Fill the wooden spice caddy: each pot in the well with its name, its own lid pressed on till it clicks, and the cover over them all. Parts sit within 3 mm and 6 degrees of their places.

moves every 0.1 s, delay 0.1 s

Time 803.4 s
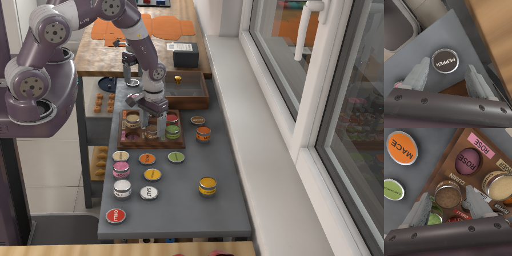C534 R477709562500600500424500564069e442593543 L450719664500600500564500577070e429596648

R521476468500508500500
R525484461500512500500
R526492459499514500500
R527496458499515500500
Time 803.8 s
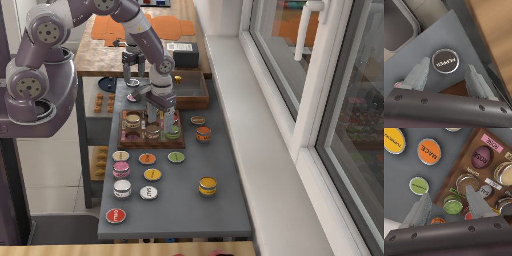C534 R487700548500600501434500575069e444590533 L450719664500600500564500577070e429596648

R527498457500515500500
R527500456500515500500
R528502456499515500500
R528503457499515499500
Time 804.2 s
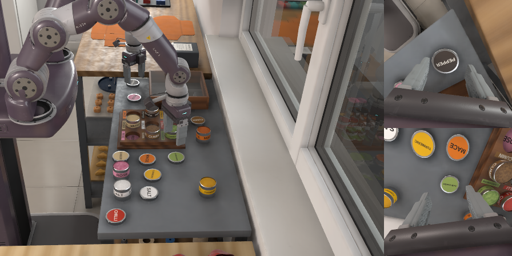C534 R499699530499600501452499588069e451595523 L450719664500600500564500577070e429596648

R528504458499515499500
R527506457499515500500
R527507457499515499500
R527508458500515499500
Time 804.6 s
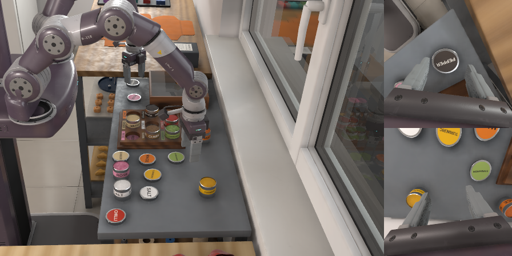C534 R511701513499600500472500596069e458602514 L450719664500600500564500577070e429596648

R525510462500514499500
R519512469499511499500
R512510479499507499500
R505504491
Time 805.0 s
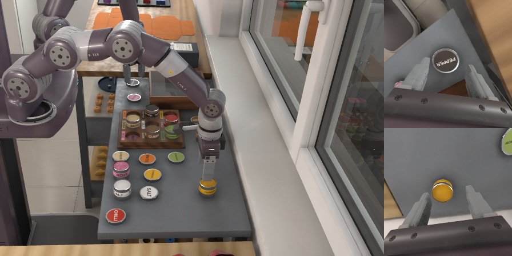C534 R521706498499600500490500600069e464612507 L450719664500600500564500577070e429596648

R501500498
hold
hold
R500508500
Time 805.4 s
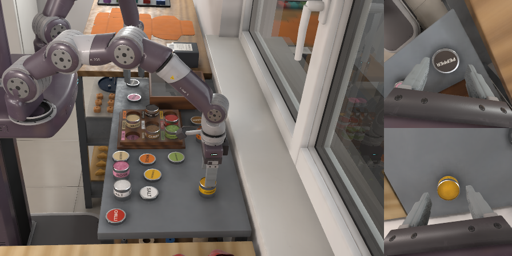C534 R522706497500600500491500600069e464613506 L450719664500600500564500577070e429596648

R500517501
R499520501
R499517500
R499512499
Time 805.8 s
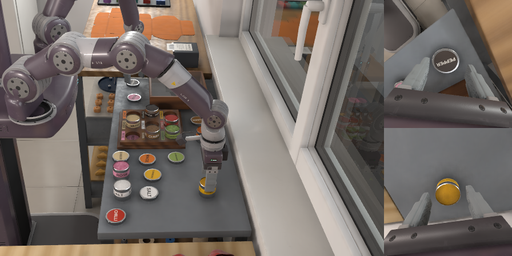C534 R522713498500600500491500600069e466618506 L450719664500600500564500577070e429596648

R499508499
hold
R499500500
hold
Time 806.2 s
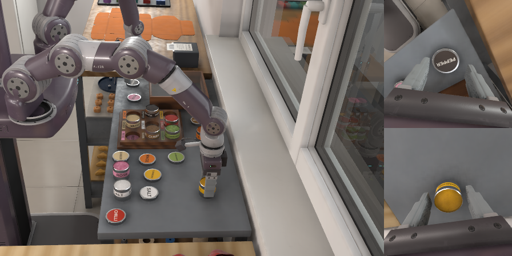C534 R522716497500600500491500600069e466619506 L450719664500600500564500577070e429596648

hold
R499499500500500500460
R499499500500500500460
R499499500500500500460
R499499500500500500490
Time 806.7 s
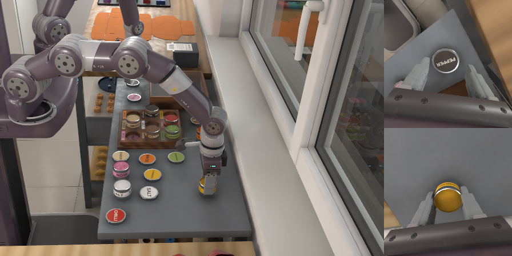C534 R522716497500600500491500600048e466619506 L450719664500600500564500577070e429596648

R499492501500500500490
R498480504500500500490
R495470513500498500500
R491465526500496500500
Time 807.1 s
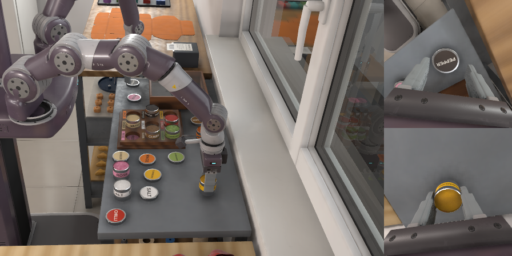C534 R522711499500600500491500600048e464613508 L450719664500600500564500577070e429596648

R488467537500494500500
R486474543500491501500
R486481547501489501500
R486486548501488500500
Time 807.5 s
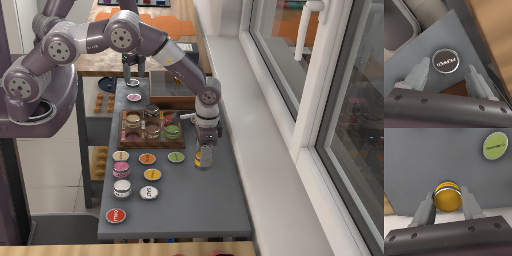C534 R517699515500600499480501598048e459602518 L449719664500600500564500577070e429596648

R485489549501488500500
R484491550501488501500
R484494550501488501500
R484496549500488500500
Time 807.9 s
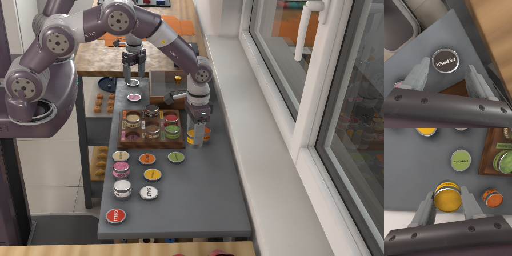C534 R510695536500600499463501593048e454597529 L450719664500600500564500577070e429596648

R484498550500488500500
R484499550501489501500
R484500550501489501500
R484501549501488500500
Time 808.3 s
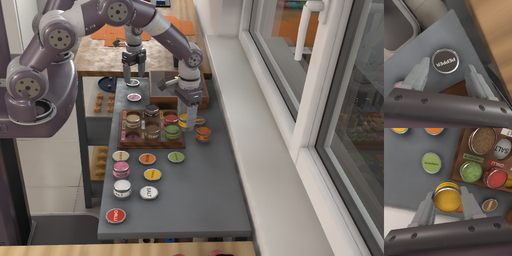C534 R503694558500600499448501585048e450597540 L450719664500600500564500577070e429596648

R484503549501488500500
R484504550501488500500
R484505549501488500500
R485507549501489500500
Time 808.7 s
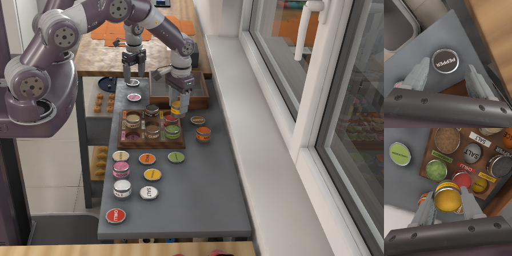C534 R497696579500600499434501575048e447600552 L450719664500600500564500577070e429596648

R486508545501490500500
R488510536501492500500
R492508523501495500500
hold
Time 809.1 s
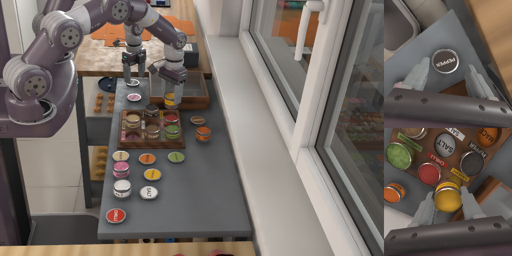C534 R491700596500600499424501565048e445606561 L450719664500600500564500577070e429596648

R499500501501499500500
hold
hold
R500511499
